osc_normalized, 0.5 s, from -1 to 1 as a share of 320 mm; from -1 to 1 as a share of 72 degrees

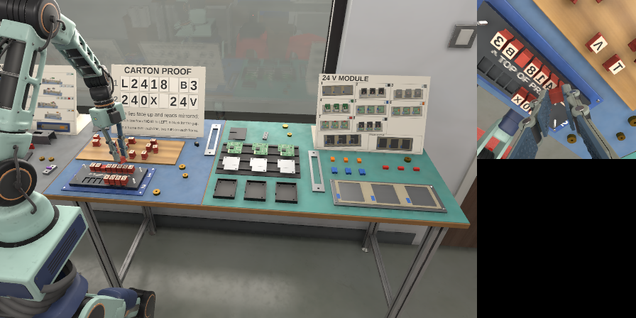R 444 -45 78, -15 -11 -98, 87 -49 -8, 20. Base. Camera -456 -591 746, 80 10 -59, 11 -99 -2

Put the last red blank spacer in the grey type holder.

[-0.210, 0.158, -0.028, -0.045, 0.048, 0.370, 0.85, 0.000, 0.000, 0.000]
